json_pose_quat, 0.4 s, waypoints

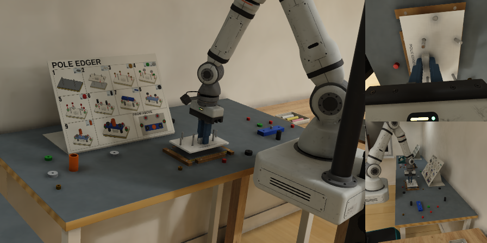R 397 153 55, 1 0 -100, 100 -10 1, 13. Base. Camera -563 1262 614, 65 -68 -33, -70 -71 8
{"arm": {"position": [0.397, 0.153, 0.055], "rotation": [0.002, 0.740, 0.672, 0.004], "gripper": 0.013}, "base": [0.000, 0.000, 0.000]}

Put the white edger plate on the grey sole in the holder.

{"arm": {"position": [0.396, 0.153, 0.044], "gripper": 0.000}}
